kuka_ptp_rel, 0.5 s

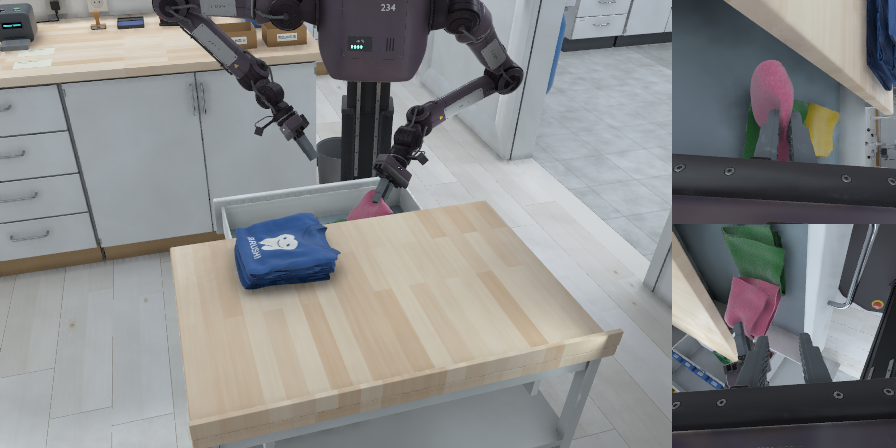R joints -10 96 -89 142 25 -5 -41, 134 -161 859, 32 60 -73, -79 -26 -56, 30. L joints -31 38 -58 117 36 -14 -115, 254 33 786, 71 -39 -58, 21 -67 71, 9. Torso joints 763. Base. Camera 1731 -52 1713, -82 -2 -56, -3 100 2

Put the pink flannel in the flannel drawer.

L: PTP_REL {A1 -0.62, A2 -3.54, A3 -0.66, A4 1.42, A5 8.07, A6 -11.02, A7 -14.62}
L: GRIP(4.6)
